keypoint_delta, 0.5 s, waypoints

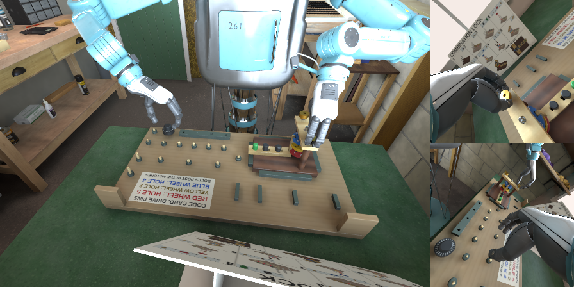R -157 366 515, 0 100 0, 95 0 -31, 52, tips 15 13 124, 24 80 125, 7 80 125. L 231 354 414, 1 100 0, 25 0 97, 18, tips 16 -29 124, 24 -61 125, 6 -63 125. Base. Camera 1306, -2 66 75, 100 3 0

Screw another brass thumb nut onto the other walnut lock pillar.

R500500500496500501504500499t500499500i500500500m500500500 L501501500512500471487500529t500485496i499506498m499508496 B500500500
